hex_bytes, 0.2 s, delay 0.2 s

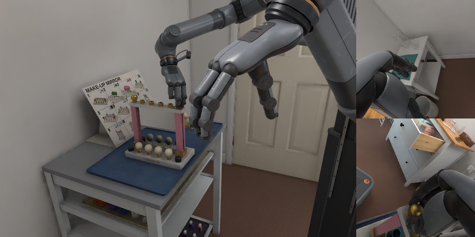R -10 315 913, 0 100 0, 24 0 -97, 16, tips 16 31 123, 25 64 124, 6 64 124, -13 40 62. L 79 148 354, 0 100 0, 96 0 28, 96, tips 17 13 122, 29 -106 123, 6 -107 125, -18 -107 121. Camera 1346, -2 38 92, 100 4 0

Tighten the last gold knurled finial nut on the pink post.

8017FD7FF803804C12FCC7F67B782380081C80F80082180E8008077F47FE8028008008007FF000800800800800800800800800800800800800
